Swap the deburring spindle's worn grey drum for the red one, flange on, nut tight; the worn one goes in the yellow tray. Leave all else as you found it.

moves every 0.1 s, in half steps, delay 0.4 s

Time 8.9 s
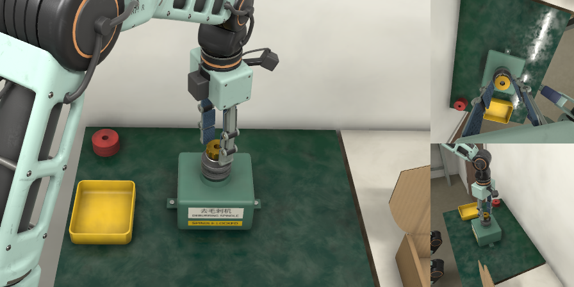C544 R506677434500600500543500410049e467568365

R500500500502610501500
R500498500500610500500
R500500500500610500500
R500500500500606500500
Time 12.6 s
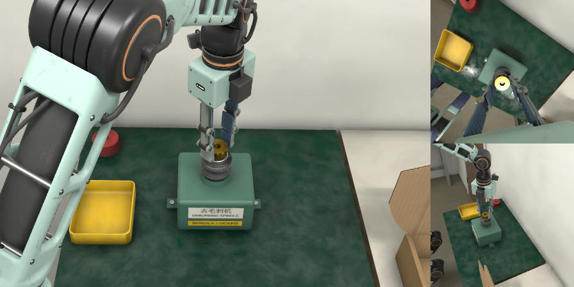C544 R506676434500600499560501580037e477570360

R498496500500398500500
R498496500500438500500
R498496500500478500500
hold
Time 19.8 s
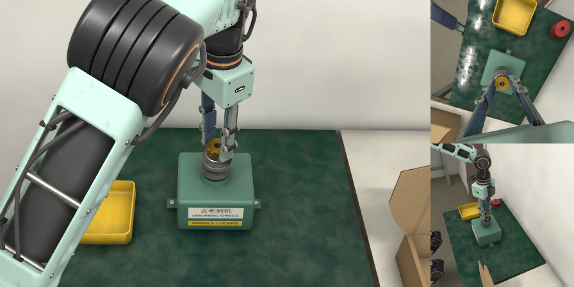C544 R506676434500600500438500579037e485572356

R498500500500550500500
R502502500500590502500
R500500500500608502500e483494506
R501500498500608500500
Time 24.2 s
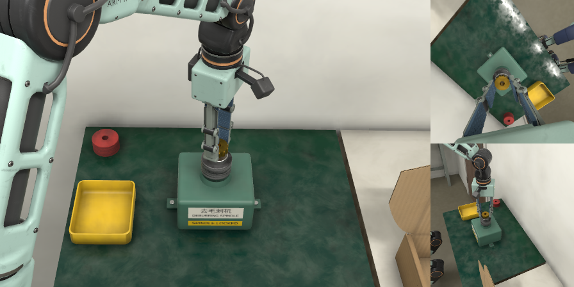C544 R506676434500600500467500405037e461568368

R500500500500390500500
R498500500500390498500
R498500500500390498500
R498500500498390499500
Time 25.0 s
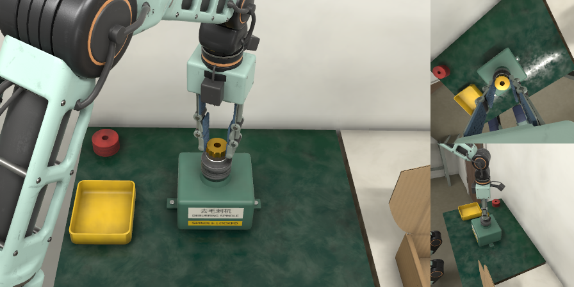C544 R506676434500600501597500477037e470568363

R498500500500390500500
R498500500500390500500e527506485
R498498500500388500500
R498498500500390500500
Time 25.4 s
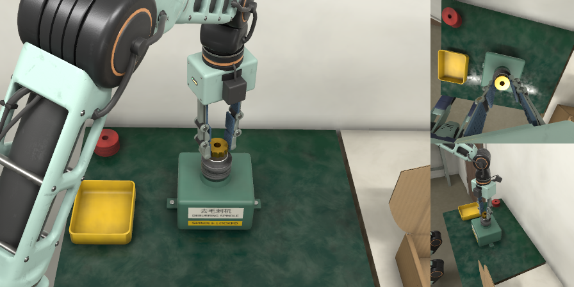C544 R506676434500600500582500557037e474569361

R496498501500390500500
R496496501500392500500
R498496499500398500500
R498496499500436500500
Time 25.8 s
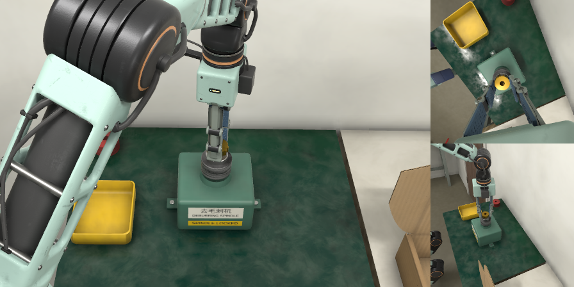C544 R506675434500600500512500599037e480570358

R498496499500478500500
hold
hold
R498498499500502500512
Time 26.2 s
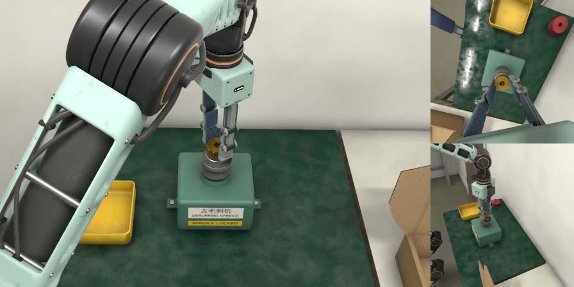C544 R506675434500600500440500580037e485571356

R498500499500512500500
R498502500500550502500
R500502502500590502500
R502500500500606500500
R500500500500610500500
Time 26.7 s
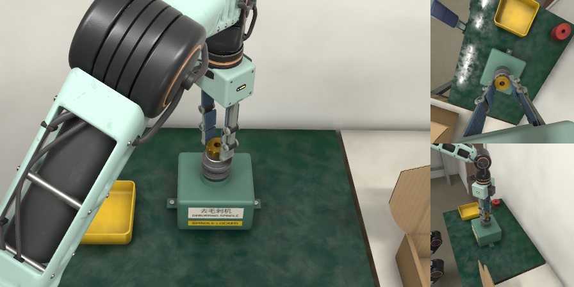C544 R506675434500600500437500577038e485571355

R500500500500610500500
R500500500500608500500
R500500500500610502500
R500500500500610502500
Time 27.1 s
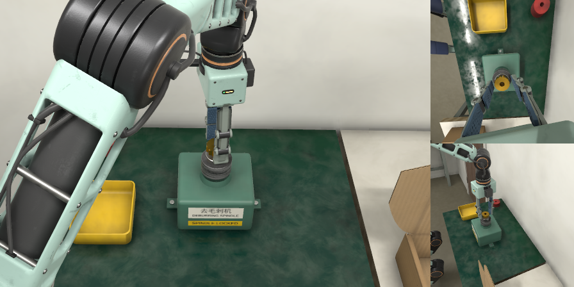C544 R506675434500600500488500599049e481570357

R502498500500610500500
R500498500500608500500e483498508
R500500500500610500500
R500502500500610500500
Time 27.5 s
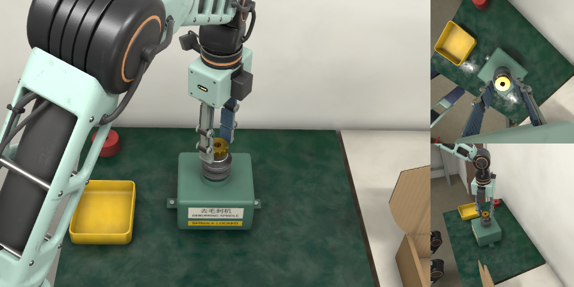C544 R506676434500600500565500576049e476569360

R498500500500610500500
R500500500500610502500
R502500500500610502500
R500500500500608500500
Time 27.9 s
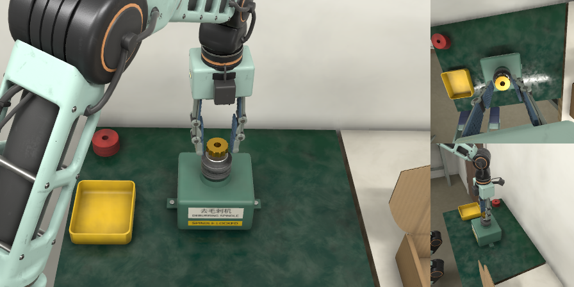C544 R506675434500600500600500503049e472568362

R500500498500610500500
R500500498500608500500
R500500500500610500500
R500500502500610500500
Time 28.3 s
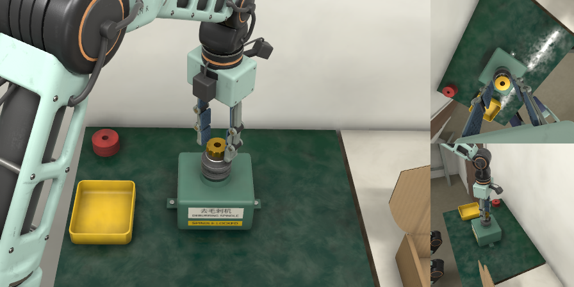C544 R506676434500600500570500428049e467568364

R500500500500608500500
R500500500502610500500
R500500500502610500500e485500508
R500500500500608502500
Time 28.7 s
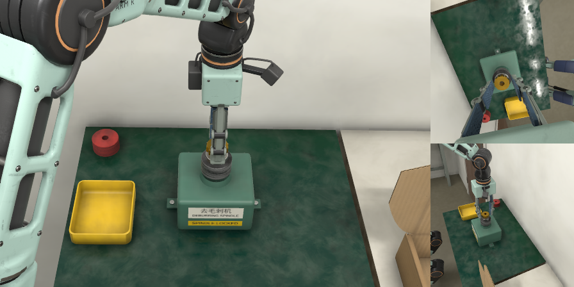C544 R506675434500600500493500400049e463568367

R502500500500608502500
R500500500500600500471
R498500500500566500500
R498500500500526500500
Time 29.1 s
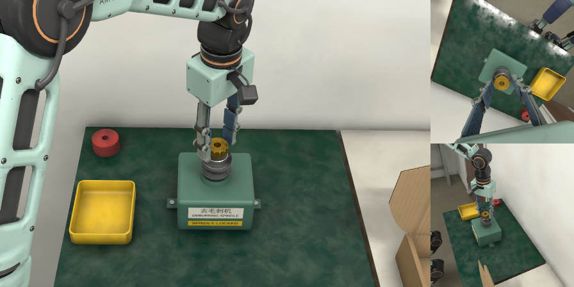C544 R506676434500600500422500438049e459569369

hold
hold
hold
hold
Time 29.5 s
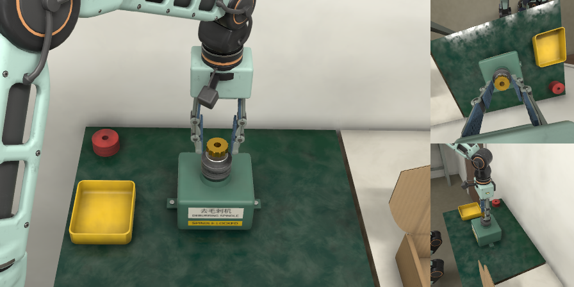C544 R506675434500600500400500502049e455570372

R498500500500500500500
hold
hold
R498500500500454500500
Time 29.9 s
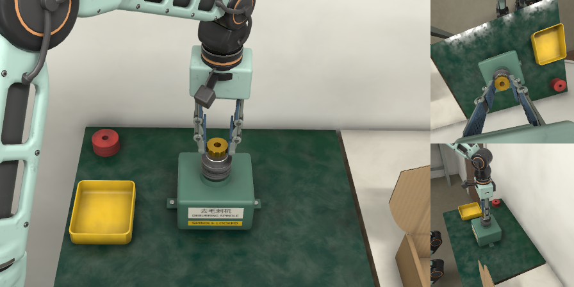C544 R506675434500600500400500504037e455570372

R498500500500408500500
R498500500500390500500
R498500500500388500500
R498500500500388500500
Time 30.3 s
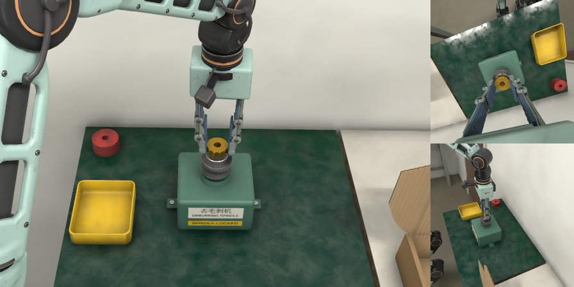C544 R506675434500600500400500504036e455570372

R498500500500388498500
R498500500500390498500
R498500500500390498500
R498500500500390500500
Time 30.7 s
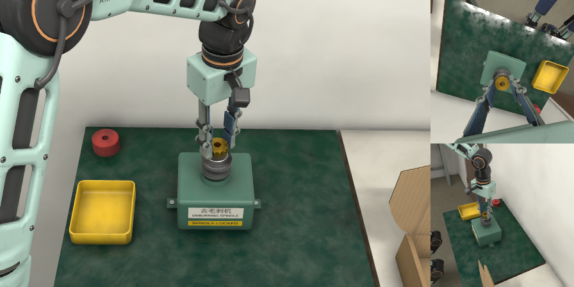C544 R506675434500600500424500435035e459569369

R498500500500390500500
R498500500500388498500
R498500499500390498500
R498500499500390500500
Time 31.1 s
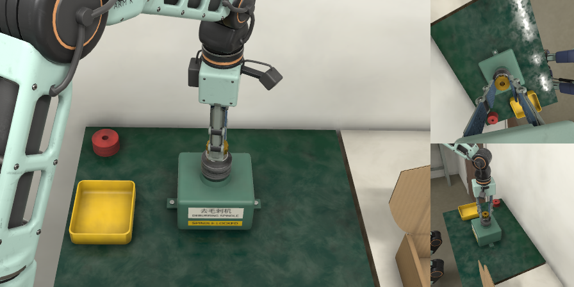C544 R506675434500600500499500400035e463568367

R498500500498392500500e526502488
R498500500498390499500
R498500499500390498500
R498500499500390498500
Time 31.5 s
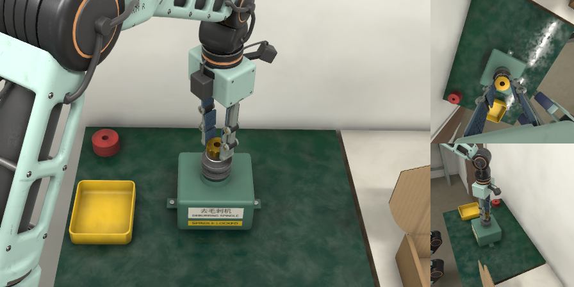C544 R506675434500600500573500432035e467568364

R498500499500388498500
R498500499500388498500
R500500500500390498500
R500500500500390500500
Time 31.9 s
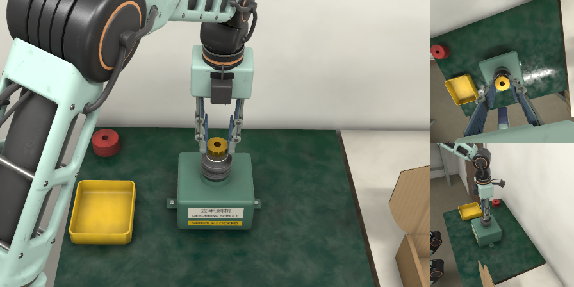C544 R506675434500600500600500508035e472568362

R500498500500392500500
R500498500500390500500
R500498500500390500500
R500498500500390500500e529510485
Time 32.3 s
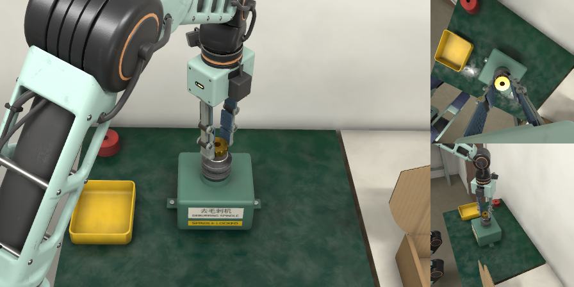C544 R506675434500600500560500580035e477569359

R500498500500398500500
R500498500500436500500
R500498500500480500500
hold
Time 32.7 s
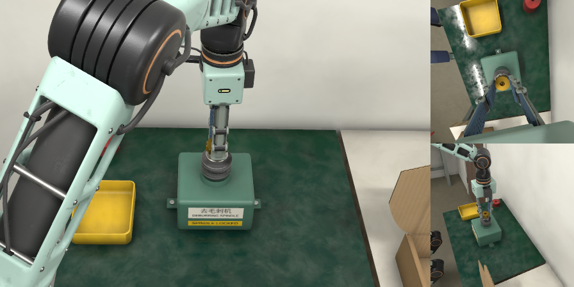C544 R506675434500600500480500598035e482570357

R500500500500500500500
R500496500
R500480500
R506464501500506500500
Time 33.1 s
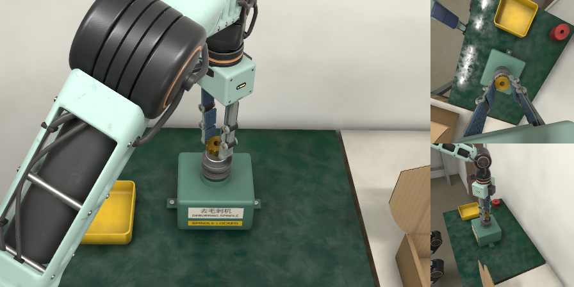C544 R506675434500600500437500578035e485572355

R538466511500542500500
R574480523500580500500
R594500531500598502500
R596516530500600500500
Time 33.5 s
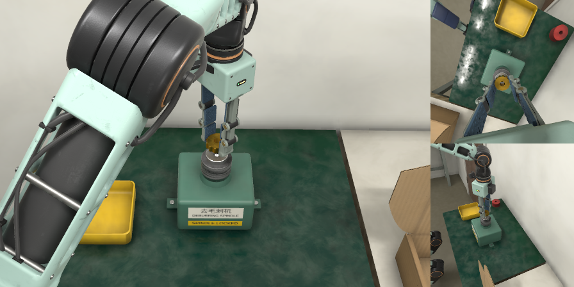C544 R506672434500600500437500578035e485571355

R596528530501598498500
R590540530501600498500
R571562522501600498500
R551586516501600498500
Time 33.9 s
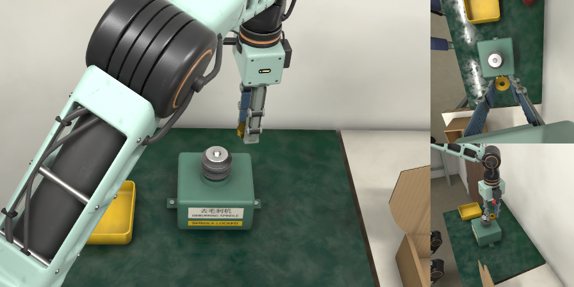C544 R522669439499600500491500600035e488576360

R531600511501600498500
R514602507501600498500
R504600501502600500500
R500596500500592500500
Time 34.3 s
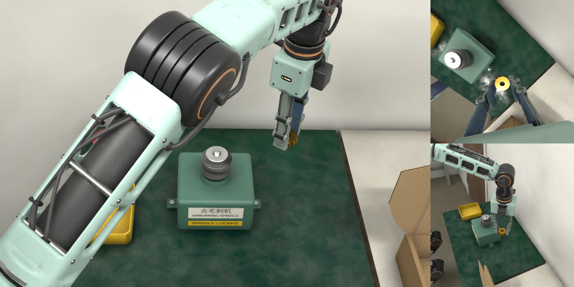C544 R540680444499600500563501578035e494588371

R500578500500558500500
R498556500
R500530498
R500512498502500500521
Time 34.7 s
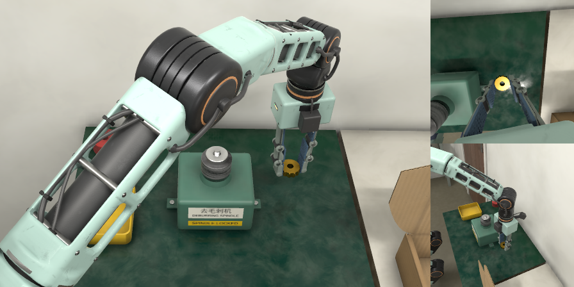C544 R543702445500600500599500514035e495598379

R500502500
hold
hold
hold
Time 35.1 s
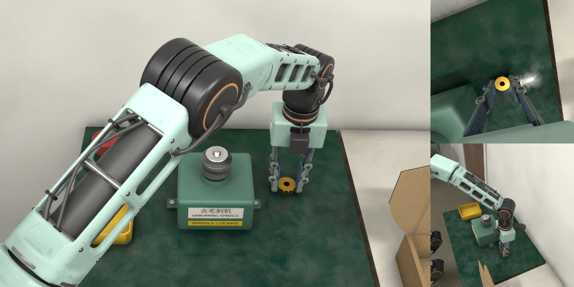C544 R543713445500600500600500497035e496604382

hold
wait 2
R500468500
R500434500500500500504
R500408500
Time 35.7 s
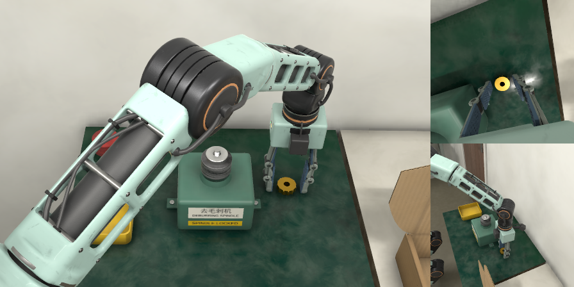C544 R543713445500600501600500497056e496603382

R498398499
R493392498498500500500
R482394494
R462406489
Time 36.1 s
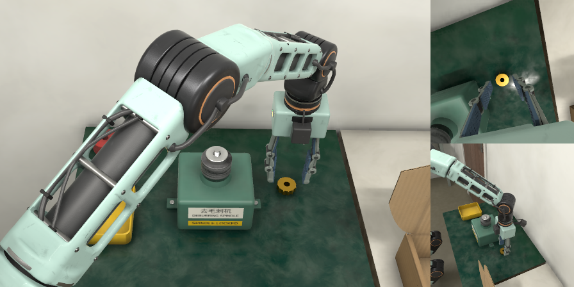C544 R542704445500600501600500497058e495600381

R442420481e464438463
R422446474
R408470469
R400484469
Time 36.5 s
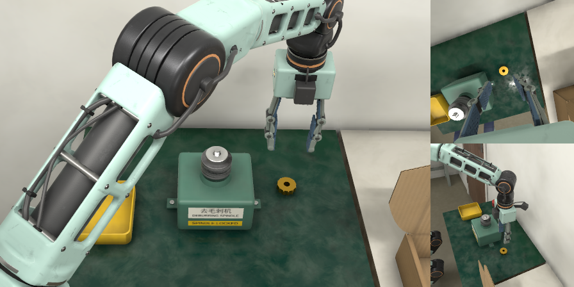C544 R540681444500600500600500497060e490590376

R400494469
R420520474
R444544483
R471548493
